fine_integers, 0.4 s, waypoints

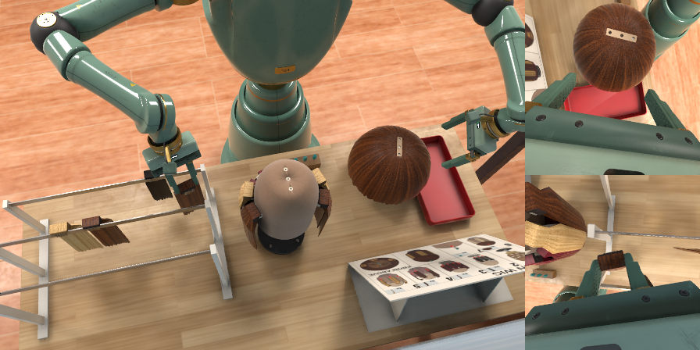R 486 -320 311, 32 10 -94, 28 -96 0, 37. L 479 364 235, -19 -46 -87, -93 38 0, 110. Base. Camera 920 -231 1205, -42 9 -90, 20 98 0
48565,-32041,31131,-30145,-4359,-5128,3707,47889,36431,23542,14923,-22276,4040,11000,0,0,0

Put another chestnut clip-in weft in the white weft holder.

49770,-42866,31091,-30928,-831,-5260,2716,47883,36449,23541,14922,-22280,4038,11000,16,19,0
